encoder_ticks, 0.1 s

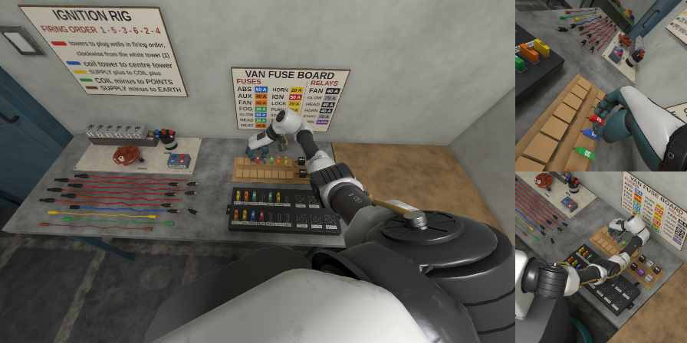R joints 35 23 41 -123 75 92, 546 -262 45, 0 0 -100, 46 89 0, 15, tips 15 32 124, 24 62 126, 6 62 126, -10 40 66, -21 39 60. Torso joints 448. Base. Head -25 55. Camera 58 -35 720, 52 -24 -82, -42 -91 0
2451,2305,2516,643,2904,3089,15,15,32,124,24,62,126,6,62,126,-10,40,66,-21,39,60,448,0,0,2048,1763,2675

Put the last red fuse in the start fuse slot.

2454,2304,2506,644,2901,3084,15,15,32,124,24,63,126,6,62,126,-10,40,66,-21,40,60,448,0,0,2048,1763,2674
